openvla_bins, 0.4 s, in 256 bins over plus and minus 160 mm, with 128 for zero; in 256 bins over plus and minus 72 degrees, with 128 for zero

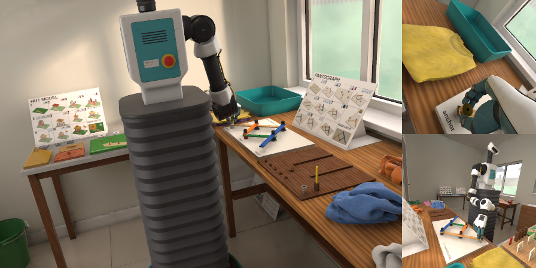R 166 -72 1851, 11 93 34, 67 -32 67, 18, tips 15 30 124, 24 62 126, 7 63 126, -10 43 56, -22 42 51. Base. Camera 634, -12 -93 -34

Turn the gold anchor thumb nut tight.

128 128 128 137 202 155 7 129 126 129 128 128 128 128 129 128 128 128 128 128 128 128 128 128 128
